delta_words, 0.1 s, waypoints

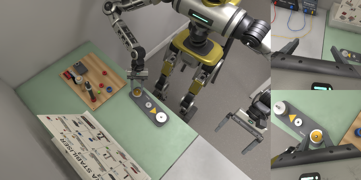R 15 954 536, -2 85 -52, -100 0 3, 42. L 376 758 201, -49 72 -49, -70 1 72, 110. Base. Camera 1004, 1 87 49, 100 -1 0

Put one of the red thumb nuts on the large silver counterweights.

R left 19 up 23 away 14 tipaway 4 ccw 4 L left 1 away 1 tipaway 0 B500500500
